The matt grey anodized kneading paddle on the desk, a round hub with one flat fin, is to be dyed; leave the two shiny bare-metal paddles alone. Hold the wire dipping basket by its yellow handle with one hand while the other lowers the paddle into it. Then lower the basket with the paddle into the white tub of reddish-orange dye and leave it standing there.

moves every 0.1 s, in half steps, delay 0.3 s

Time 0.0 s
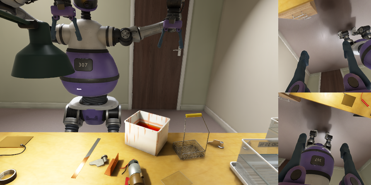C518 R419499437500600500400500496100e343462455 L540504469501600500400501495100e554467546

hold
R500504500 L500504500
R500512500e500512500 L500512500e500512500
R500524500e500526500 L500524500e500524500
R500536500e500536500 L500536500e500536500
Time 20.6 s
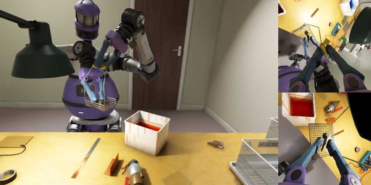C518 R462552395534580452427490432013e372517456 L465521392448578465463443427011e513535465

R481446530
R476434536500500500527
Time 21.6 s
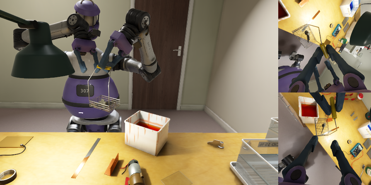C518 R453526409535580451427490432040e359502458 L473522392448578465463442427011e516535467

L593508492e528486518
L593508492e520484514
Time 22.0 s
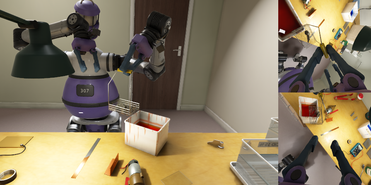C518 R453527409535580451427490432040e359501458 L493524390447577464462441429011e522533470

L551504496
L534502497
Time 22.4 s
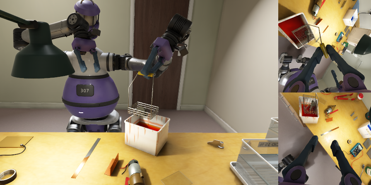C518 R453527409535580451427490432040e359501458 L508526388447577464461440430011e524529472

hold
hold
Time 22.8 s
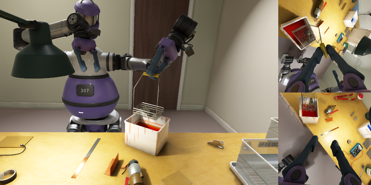C518 R453526409535580451427490432040e359501458 L511525388447577464461440430011e524528472

L500550500
L500558500
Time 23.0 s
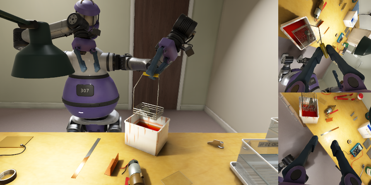C518 R453526409535580451427490432040e359501458 L510527388447577464461441430011e525529472

L500560500
L500562500
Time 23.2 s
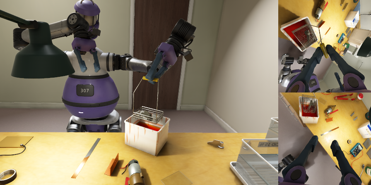C518 R453527409535580452427490432040e359501458 L510533388448577464460440430011e526534474

L501560502
L501556502
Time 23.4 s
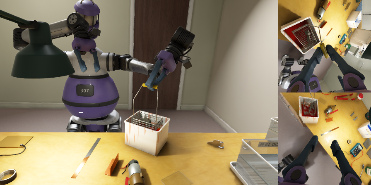C518 R453527409535580452427490432040e359501458 L510539388448577464461440430011e528539475

L500546500
L500534500
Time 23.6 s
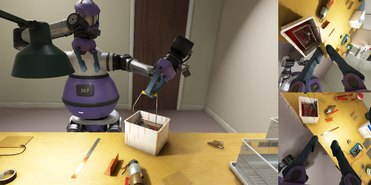C518 R453527409535580452427490432040e359501458 L510545388448577464460440430011e529541476

L500524500
L500520500500498500526
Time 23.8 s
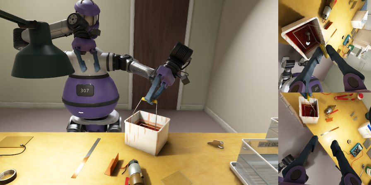C518 R453527409535580452427490432040e359501458 L510552388448577464461440430011e530547478

L500512500
hold
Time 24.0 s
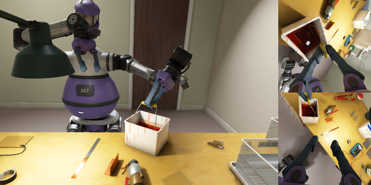C518 R453527409535580452427490432040e359501458 L510554388448577464461440430011e530549478

hold
hold
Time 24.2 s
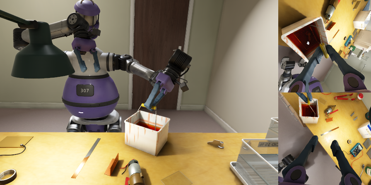C518 R453527409535580452427490432040e359501458 L510556388448577463461440430011e530550479

hold
L501496502
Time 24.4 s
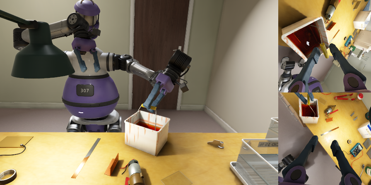C518 R453527409535580451427490432040e359501458 L510556388448577463461440430037e531550479

L508488506
L516474510500500500524
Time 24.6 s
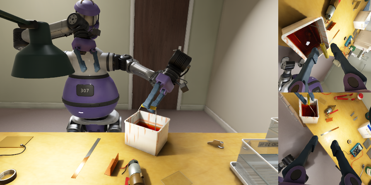C518 R453527409535580451427490432040e359501458 L510556388448577463461440430037e531550479

L518456511
L516442513
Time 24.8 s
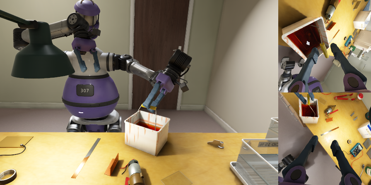C518 R453527409535580452427490432040e359501458 L511555389448577463461440430037e531549479

L513436510
L508440506e499454490
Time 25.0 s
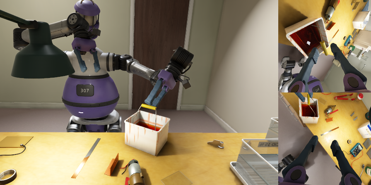C518 R453527409534580451427490432040e359501458 L513550390448577463461440430041e531547479

L504454505
L504468502
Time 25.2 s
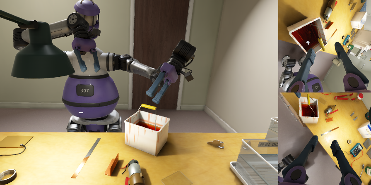C518 R453527409535580451427490432040e359501458 L514545391448577463461440430061e531545479

L503486500
L500496500
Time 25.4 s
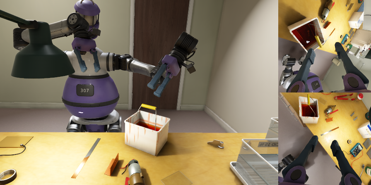C518 R453526409535580451427490432040e359501458 L515538392448577463461440430061e531539478

hold
hold
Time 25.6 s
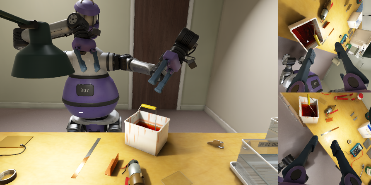C518 R453527409535580451427490432040e359501458 L516536392448577463461440430061e531537477

hold
hold
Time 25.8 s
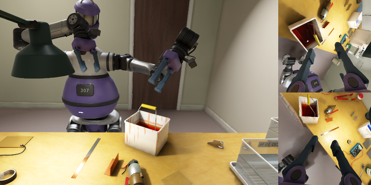C518 R453527409534580451427490432040e359501458 L516536392448577463461440430061e531537477

hold
hold
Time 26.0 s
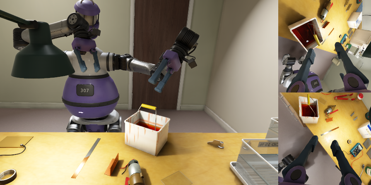C518 R453527409535580451427490432040e359501458 L516536392448577463461440430061e531537477

hold
hold
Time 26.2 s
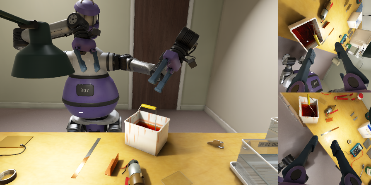C518 R453527409535580451427490432040e359501458 L516536392448577463461440430061e531537477

hold
hold
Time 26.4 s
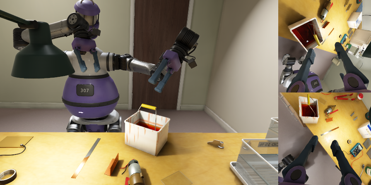C518 R453527409535580451427490432040e359501458 L516536392448577463461440430061e531537477

hold
hold
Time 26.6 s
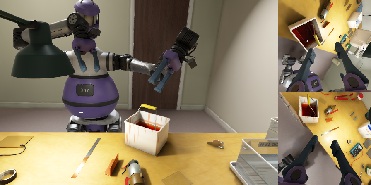C518 R453527409535580451427490432040e359501458 L516536392448577463461440430061e531537477

hold
hold
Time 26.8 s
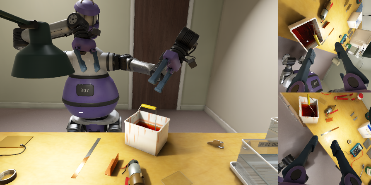C518 R453527409535580451427490432040e359501458 L516536392448577463461440430061e531537477

hold
hold
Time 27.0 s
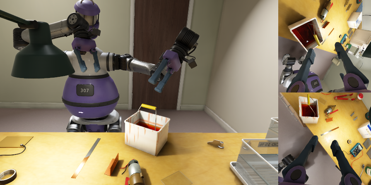C518 R453527409535580451427490432040e359501458 L516536392448577463461440430061e531537477

hold
hold
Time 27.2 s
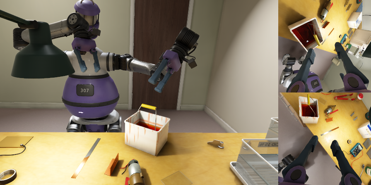C518 R453527409535580451427490432040e359501458 L516536392448577463461440430061e531537477

done
